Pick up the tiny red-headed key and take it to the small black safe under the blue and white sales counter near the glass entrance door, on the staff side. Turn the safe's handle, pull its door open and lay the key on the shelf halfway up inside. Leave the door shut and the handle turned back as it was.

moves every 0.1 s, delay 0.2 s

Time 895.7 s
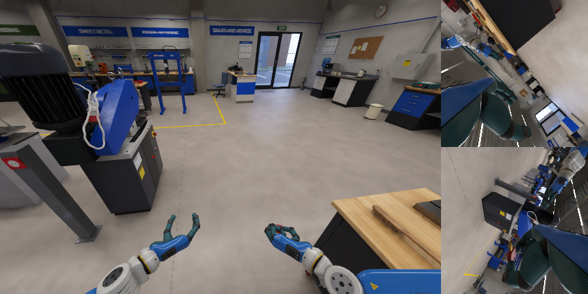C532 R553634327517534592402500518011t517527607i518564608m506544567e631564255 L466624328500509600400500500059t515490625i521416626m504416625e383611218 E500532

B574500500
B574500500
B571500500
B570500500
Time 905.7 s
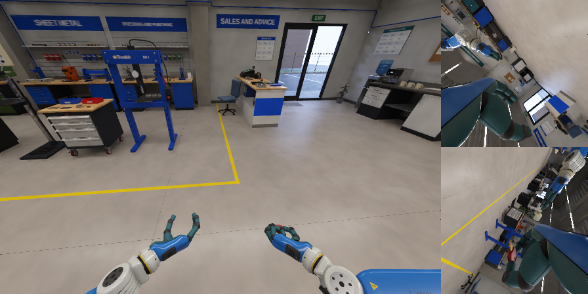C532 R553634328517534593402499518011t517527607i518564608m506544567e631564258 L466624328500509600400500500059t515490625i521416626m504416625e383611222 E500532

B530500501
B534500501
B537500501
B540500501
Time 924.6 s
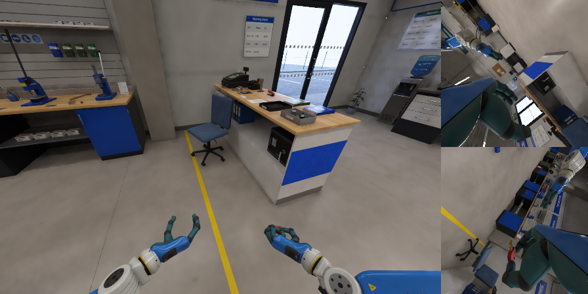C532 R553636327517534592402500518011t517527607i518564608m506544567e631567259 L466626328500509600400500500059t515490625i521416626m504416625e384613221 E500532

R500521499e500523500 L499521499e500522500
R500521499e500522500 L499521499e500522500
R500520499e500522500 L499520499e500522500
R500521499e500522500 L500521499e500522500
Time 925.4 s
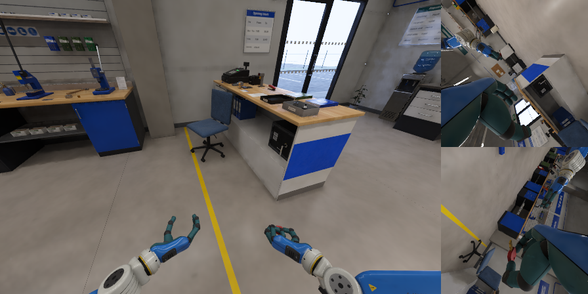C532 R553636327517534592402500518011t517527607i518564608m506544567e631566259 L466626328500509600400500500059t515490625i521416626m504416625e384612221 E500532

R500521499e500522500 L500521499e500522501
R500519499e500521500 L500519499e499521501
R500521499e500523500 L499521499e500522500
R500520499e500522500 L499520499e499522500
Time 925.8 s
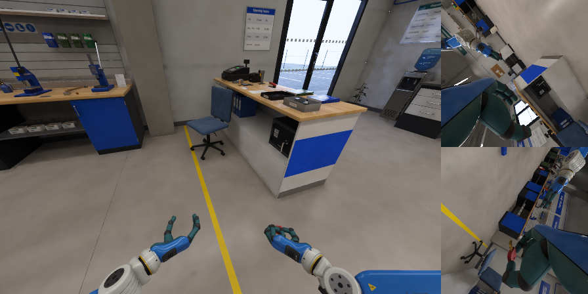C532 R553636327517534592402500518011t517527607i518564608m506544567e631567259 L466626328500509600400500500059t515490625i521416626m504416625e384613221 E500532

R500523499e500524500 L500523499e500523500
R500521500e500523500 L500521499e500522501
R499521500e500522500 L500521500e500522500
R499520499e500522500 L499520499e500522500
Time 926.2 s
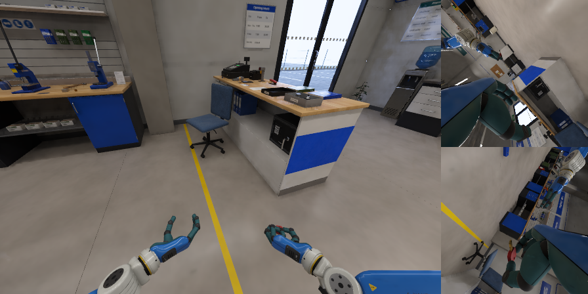C532 R553636327517534592402500518011t517527607i518564608m506544567e631565259 L466626328500509600400500500059t515490625i521416626m504416625e384612221 E500532

R500522499e500523500 L500522499e500523500
R500521499e500522500 L500521499e499523501
R500522499e500523500 L500522500e500523501
R500521499e500522500 L499521500e500522500
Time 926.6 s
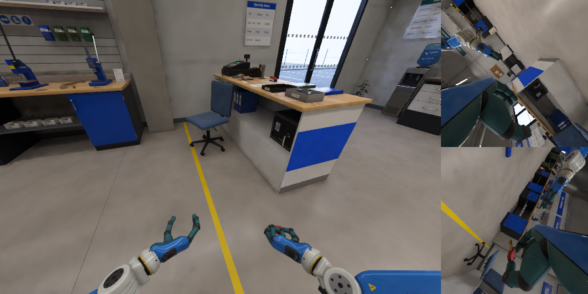C532 R553636327517534592402500518011t517527607i518564608m506544567e631566259 L466626328500509600400500500059t515490625i521416626m504416625e384612221 E500532

R500520500e500521500 L500520499e500521500
R500519500e500520500 L500519499e500521500
R500519499e500521500 L500520499e500521500
R499520499e500521500 L499520500e500521500
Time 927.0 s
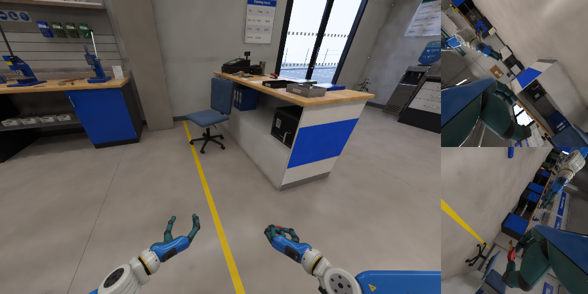C532 R553636327517534592402500518011t517527607i518564608m506544567e631566259 L466626328500509600400500500059t515490625i521416626m504416625e384612221 E500532

R499518499e500520500 L500518499e499520501
R500514500e501517499 L500515499e496518503
R500510499e501512499 L500511499e496514504
R500506499e500508500 L500506500e498509502
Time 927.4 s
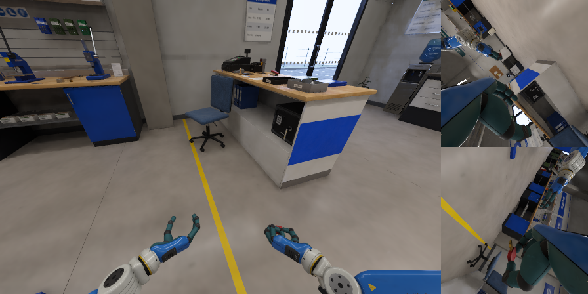C532 R553636327517534592402500518011t517527607i518564608m506544567e631566259 L466626328500509600400500500059t515490625i521416626m504416625e384612221 E500532

Re500504500 L500502500e500504500
R500500500
hold
hold
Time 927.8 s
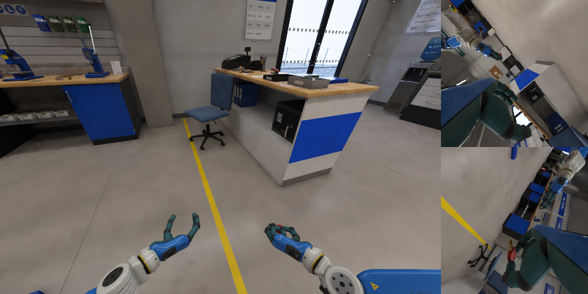C532 R553634327517534592402499518011t517527607i518564608m506544567e631564259 L466624328500509600400500500059t515490625i521416626m504416625e383611222 E500532

hold
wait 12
B504501499
B509503496
B516505493
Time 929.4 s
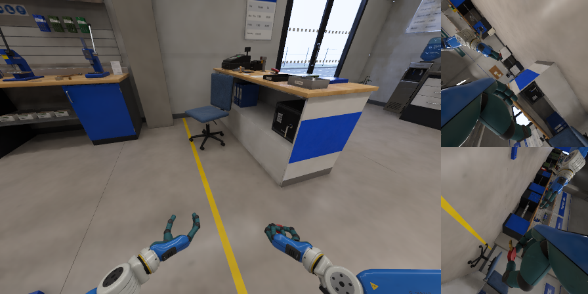C532 R553634327517534592402500518011t517527607i518564608m506544567e631564259 L466624328500509600400500500059t515490625i521416626m504416625e383611222 E500532

B523507490
B529509487
B535511485
B541512482
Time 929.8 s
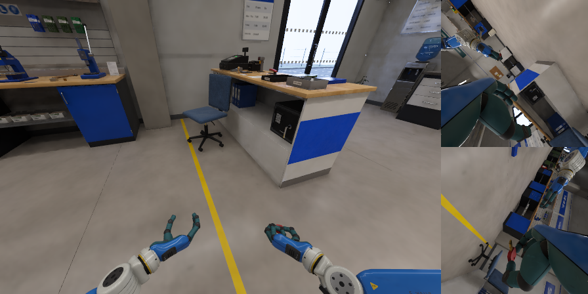C532 R553634328517534593402499518011t517527607i518564608m506544567e631564259 L466624328500509600400500500059t515490625i521416626m504416625e383611223 E500532

B547514480
B552515478
B557516475
B561517473
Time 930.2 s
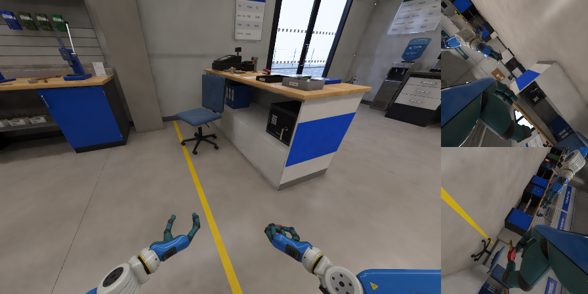C532 R553634328517534593402499518011t517527607i518564608m506544567e631564259 L466624328500509600400500500059t515490625i521416626m504416625e383611223 E500532

B564519472
B567520471
B569520470
B572520469
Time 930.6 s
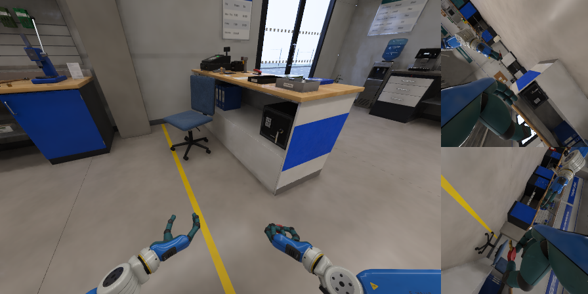C532 R553634327517534592402499518011t517527607i518564608m506544567e631564259 L466624328500509600400500500059t515490625i521416626m504416625e383611223 E500532

B572520469
B573520469
R500499499 B572520469
B572521469
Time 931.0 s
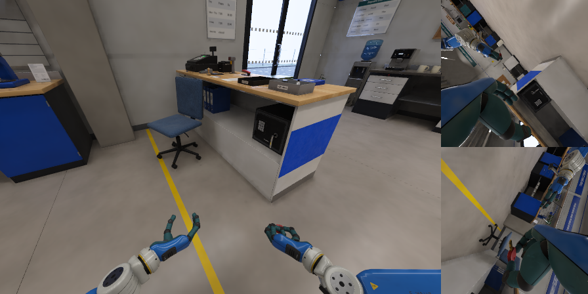C532 R553634327517534592402500518011t517527607i518564608m506544567e631564259 L466624328500509600400500500059t515490625i521416626m504416625e384611222 E500532

B569520470
B566519471
B565518472
B561518474
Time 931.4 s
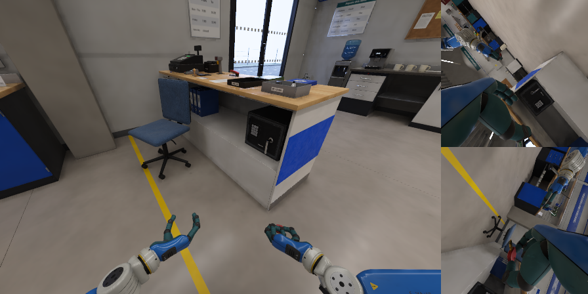C532 R553635327517534592402500518011t517527607i518564608m506544567e631564258 L466625328500509600400500500059t515490625i521416626m504416625e384611222 E500532

B557517476
B552516477
B547514479
B542512482
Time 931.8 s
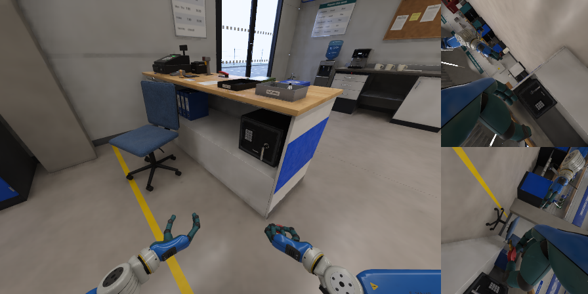C532 R553635327517534592402500518011t517527607i518564608m506544567e631564259 L466624328500509600400500500059t515490625i521416626m504416625e384611222 E500532

B537510484
B530509487
B523507490
B517505493
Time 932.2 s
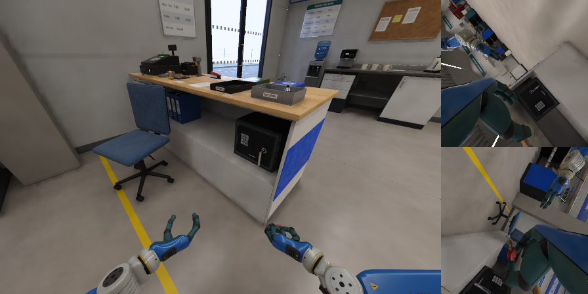C532 R553635327517534592402500518011t517527607i518564608m506544567e631564259 L466624328500509600400500500059t515490625i521416626m504416625e384611222 E500532

B510503496
B504502498
L500498498 B503504496
B507509491
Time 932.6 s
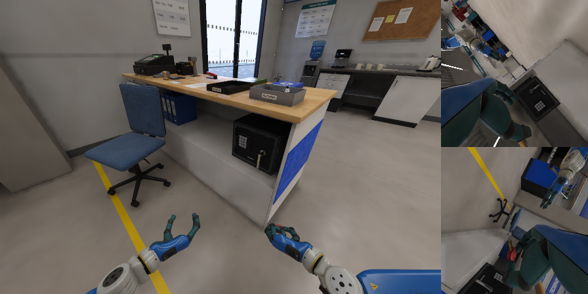C532 R553635327517534592402500518011t517527607i518564608m506544567e631564258 L466624328500509600400500500059t515490625i521416626m504416625e384611222 E500532

B512516485
B517523479
B522528473
B527533468
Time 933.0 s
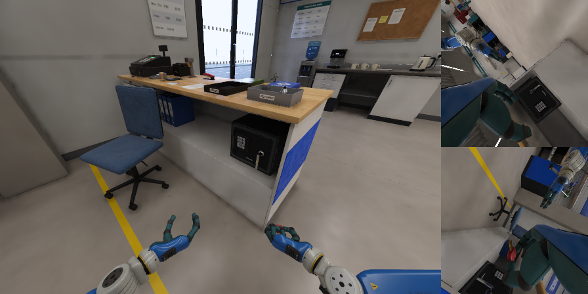C532 R553635327517534593402499518011t517527607i518564608m506544567e630564259 L465624328500509600400500500059t515490625i521416626m504416625e382611222 E500532

B531537463
B534542459
B538546454
B541549451
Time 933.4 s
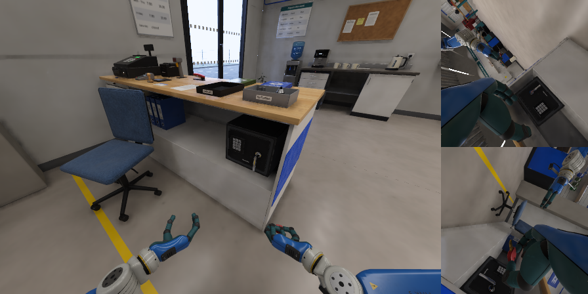C532 R553635327517534592402499518011t517527607i518564608m506544567e630564259 L465624328500509600400500500059t515490625i521416626m504416625e383611222 E500532

B545552448
B546554447
B548556445
B548557444
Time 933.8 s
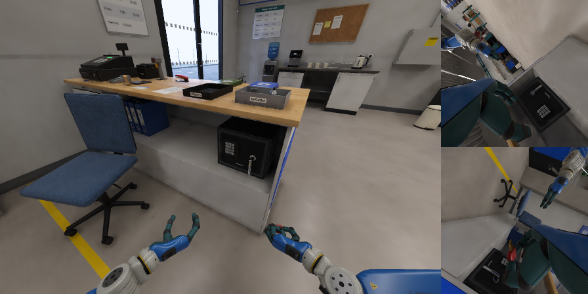C532 R553634327517534593402499518011t517527607i518564608m506544567e631564259 L466624328500509600400500500059t515490625i521416626m504416625e383611222 E500532

B548557444
B547556445
B546554446
B545553447
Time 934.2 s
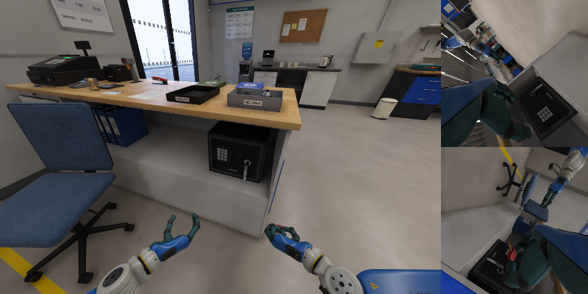C532 R553635327517534592402500518011t517527607i518564608m506544567e631564259 L466624328500509600400500500059t515490625i521416626m504416625e383611222 E500532

B542550450
B539547454
B536543458
B533539461
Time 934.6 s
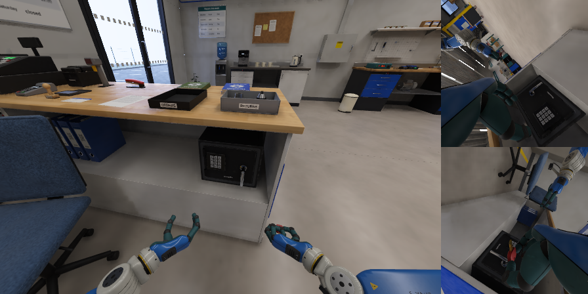C532 R553634327517534592402500518011t517527607i518564608m506544567e631564259 L466624328500509600400500500059t515490625i521416626m504416625e384611222 E500532

B529535465
B524530471
B520525476
B514518482
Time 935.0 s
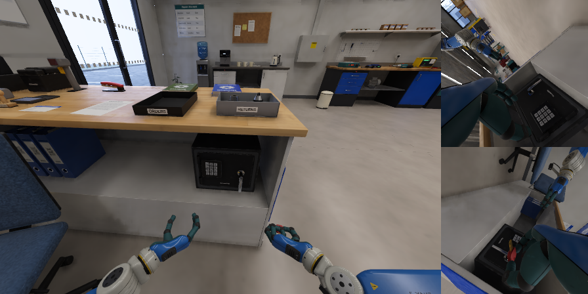C532 R554634327517534592402500518011t517527607i518564608m506544567e631564258 L466625328500509600400500500059t515490625i521416626m504416625e383611225 E500532

B509512488
B505506494
hold
hold
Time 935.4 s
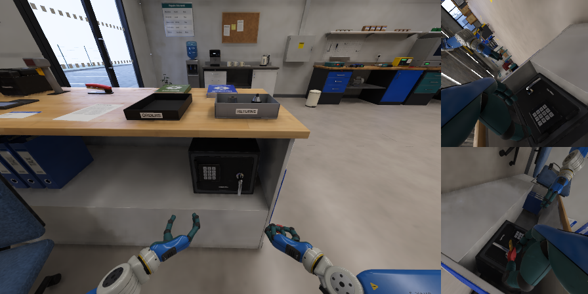C532 R554634327517534592402500518011t517527607i518564608m506544567e632564258 L466625327500509600400500500059t515490625i521416626m504416625e384611223 E500532

hold
hold
hold
hold
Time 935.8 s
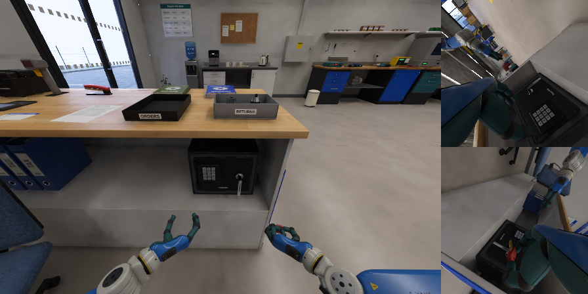C532 R553635327517534592402500518011t517527607i518564608m506544567e631564259 L466624328500509600400500500059t515490625i521416626m504416625e383611222 E500532

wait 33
L507502503t500498500i500502500m500502500
L515506508t500496500i500505500m500505500
L527512515t500499500i500501500m500501500
L536517520t500490499i500506500m500503500
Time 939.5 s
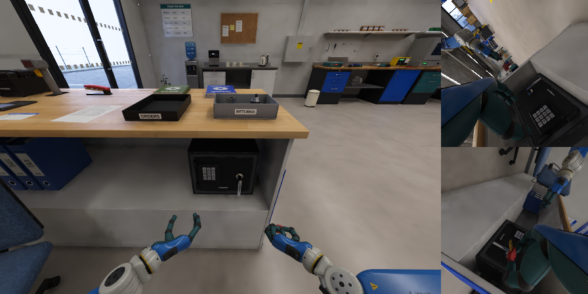C532 R553634327517534592402500518011t517527607i518564608m506544567e631564259 L468625329500509600400500500058t515490625i521417626m504417625e384612223 E500532

L543521524t500498500i500501500
L545522526t500491499i500507499m500505499
L546522525t500502500i500499500m500501500
L546522525500501500500
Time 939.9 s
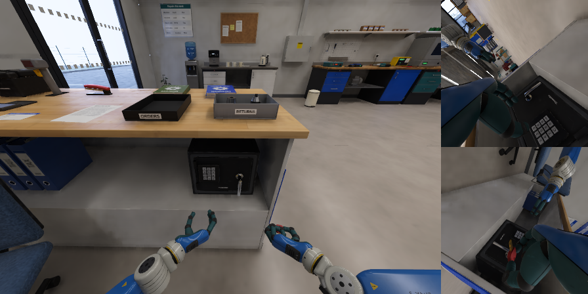C532 R553635327517534592402500518011t517527607i518564608m506544567e631564259 L482633337500508600400500500048t515484624i521421626m504420625e394622233 E500532

L546522525
L545522525
L545522525t500501500
L544521526
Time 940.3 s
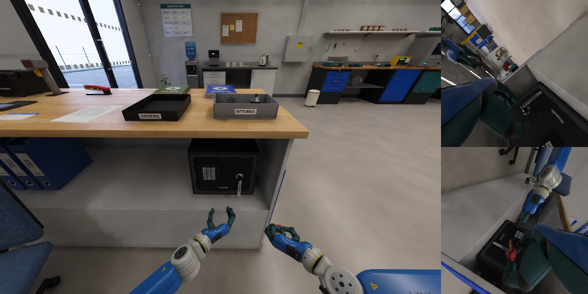C532 R553635327517534592402500518011t517527607i518564608m506544567e631564259 L501642348501508600400500501049t515485624i521421626m504421625e413632244 E500532

L540519528499501500500
L534516531
L522511536
L512505539
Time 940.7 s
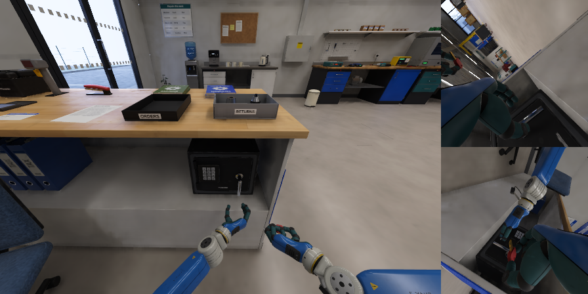C532 R553635327517534592402499518011t517527607i518564608m506544567e631564259 L519651359501508600400500501049t515485624i521421626m504421625e435636251 E500532

L503501539
L500499536
L499498531
L499498525
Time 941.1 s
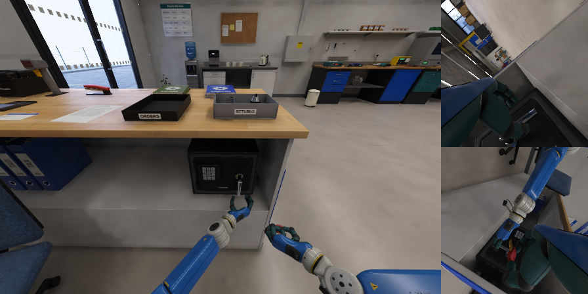C532 R553635327517534592402499518011t517527607i518564608m506544567e631564259 L524654375502509600400500502049t515485624i521421626m504421625e448633262 E500532

L500499517
L500499510
L499498504
L499498501
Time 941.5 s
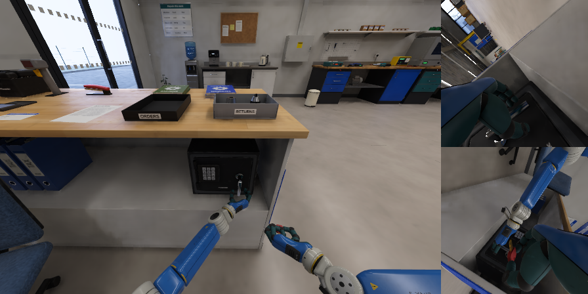C532 R553635327517534592402499518011t517527607i518564608m506544567e631564259 L524654384502509600400500502049t515485624i521421626m504421625e453629270 E500532

hold
hold
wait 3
L499498501t500490500i500510500m500509500
L499498503t500488500i500512500m500512500e500497505
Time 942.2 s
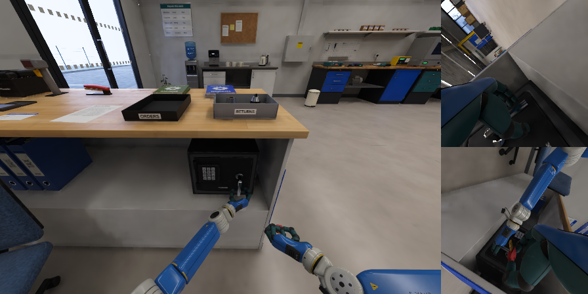C532 R553635327517534592402499518011t517527607i518564608m506544567e631564259 L524654385502509600400500502049t515485624i521421626m504421625e454628271 E500532

L499498505t500489500i500513500m500512500e501496507
L499498506t500490500i500513500m500512500e502496507
L500498505t500490500i500506500m500507500e503497506
L500498504t500494500i500506500m500505500e502497506
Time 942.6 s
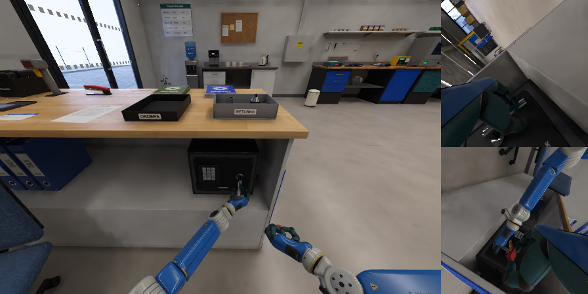C532 R553635327517534592402499518011t517527607i518564608m506544567e631564259 L523654386502509600400500502026t515474624i521433626m504433625e454627272 E500532

Lt500497500m500504500e501498504
L499498501t500498499i500504499m500502499
Lt501490497i500508497m500504498
Lt500497499i500503499m500501499
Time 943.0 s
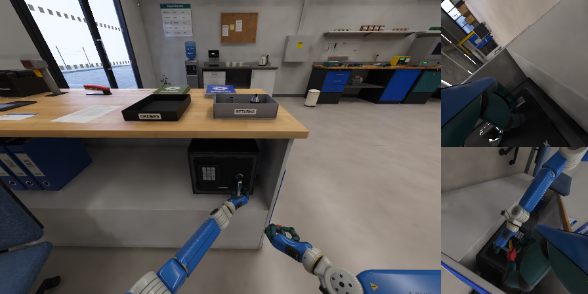C532 R553635327517534592402499518011t517527607i518564608m506544567e631564259 L524654388502509600400500502011t515467624i521441626m504440626e454626274 E500532

Lt500494498i500504498m500503499
Lt501491497i499506498m500504499
L498498500500500502500t501490497
L496498500501500506500t501493498i500504499
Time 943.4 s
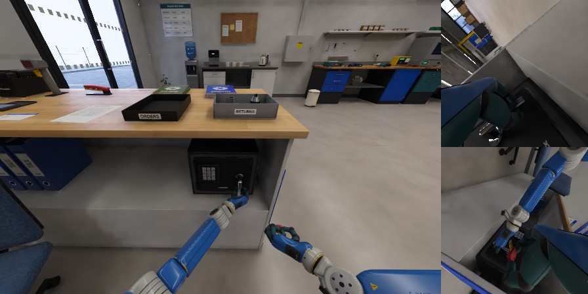C532 R553635327517534592402499518011t517527607i518564608m506544567e631564259 L524654388502509600400500502000t516460622i521447623m504443624e454626274 E500532

L493497500501500511500t499507503i501494502m500496502
L489497500500500515500i501493502
L487496500500500518500
L486497500500500519500i500499500
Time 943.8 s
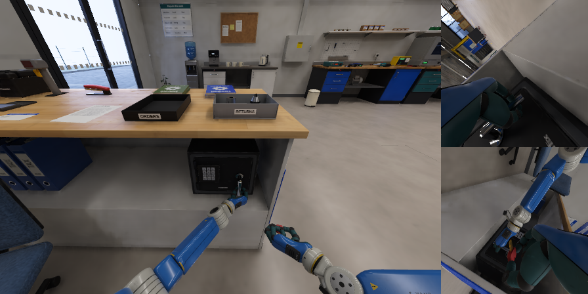C532 R553635327517534592402499518011t517527607i518564608m506544567e630564259 L522653388501508600401489502001t515459623i521443625m504444624e451626276 E500532

L484497501500499519500i499505499
L481497501500499519500i499510498e475479524
L479497502500499520500i500515498e478478523
L478496502500499521500i500521496e480476524
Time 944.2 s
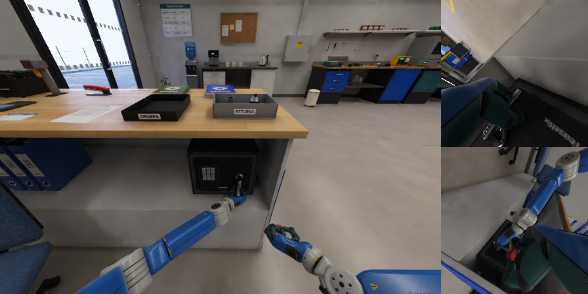C532 R553635327517534592402499518011t517527607i518564608m506544567e630564259 L519651387499507600406465502015t515464625i521427628m504442625e438620286 E500532

L478494502500500521500i500524495e483474524
L478493503500500521500i500527494
L480491502500500521500i500528493
L481489502500499521500i499528492
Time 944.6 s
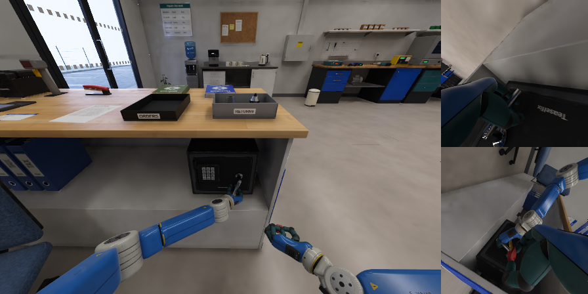C532 R552635327517534592402499518011t517527607i518564608m506544567e630564258 L514650387497506600418442501014t515465625i521429627m504442625e432611293 E500532

L481488502500499521500i498526492
L483487501500500521500i498524492
L485485501500500521500i498523491
L486483502500499521500
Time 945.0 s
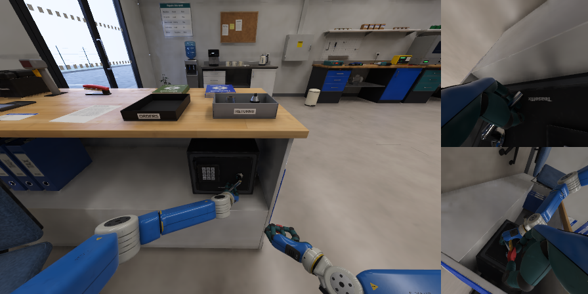C532 R552635327517534592402499518011t517527607i518564608m506544567e630564258 L511648387495505600434425501010t515465625i522439626m504442625e430603300 E500532

L486481504500499521500
L489480504500500520500i500517493
L490479503501500520500i500516494
L491479503501500520500
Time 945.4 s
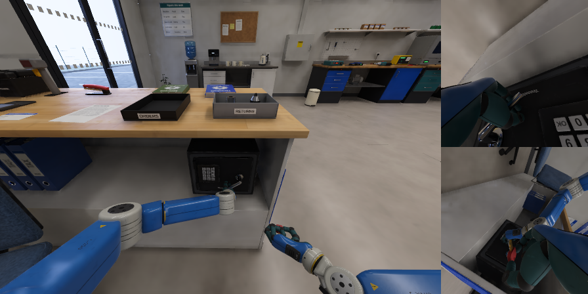C532 R553635327517534592402499518011t517527607i518564608m506544567e630564258 L507644387494504600460408501007t515465625i520445624m504442625e432596305 E500532

L492479503501500520500i499515494
L494477502501500520500i500515494
L495479500501501517500i500515495
L495482498501503513500i500514495
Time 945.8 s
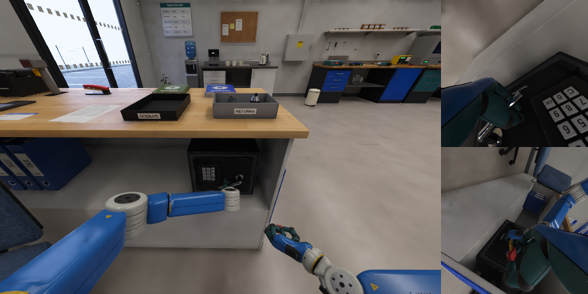C532 R553635327517534592402499518011t517527607i518564608m506544567e630564258 L506640387494502600482402501007t515465625i520444625m504442625e436590308 E500532

L494487492500507505500
L492490487500511499500
L489493482500515497500i499514495
L487493480500517497500
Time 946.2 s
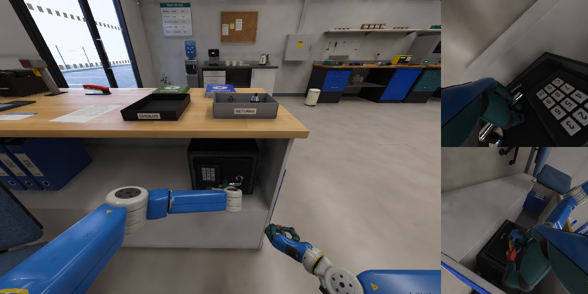C532 R553635326517534592402499518011t517527607i518564608m506544567e630564258 L505637384500501600498400501007t515465625i522443625m504442625e436586310 E500532

L486493479500519498500
L484492479500519500500i499511496
L483493480500520501500
L482493481501520501500i499510496
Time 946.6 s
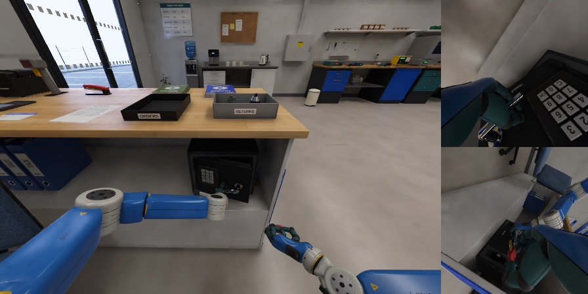C532 R553635327517534592402499518011t517527607i518564608m506544567e630564258 L502637376524501597494400502006t515465625i522445625m504442625e420585308 E500532

L480492482501520500500i499509496
L479492483501520500500
L478493484501520501500i499508497
L477493485501520501500i499507498
